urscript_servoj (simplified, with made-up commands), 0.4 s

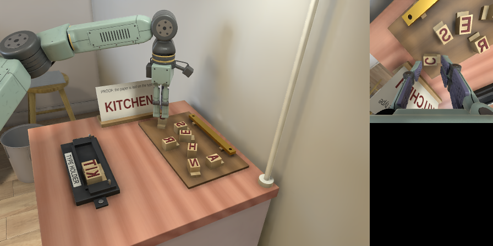R joints -60 112 82 81 69 101 10, 754 154 69, -1 -1 -100, -57 -82 1, 42. Torso joints 555. Base. Camera 421 -553 495, 43 74 -52, 88 -48 6
servoj([-1.0471, 1.9554, 1.4267, 1.4052, 1.1961, 1.7666, 0.1772])
rq_move(166)
set_torso([0.555])
set_base([0.000, 0.000, 0.0000])

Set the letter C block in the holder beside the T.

servoj([-1.0481, 1.9530, 1.4329, 1.4134, 1.2087, 1.7551, 0.1753])
set_base([0.000, 0.000, -0.0001])
